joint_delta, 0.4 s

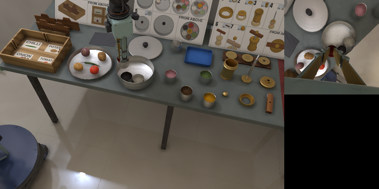R joints -33 56 98 -1 26 1, 710 443 120, 1 0 -100, 55 -84 0, 30. Torso joints 262. Base. Camera 997 -366 955, -14 59 -80, 97 24 1

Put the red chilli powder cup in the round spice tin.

R501515493507494493499 B500500500
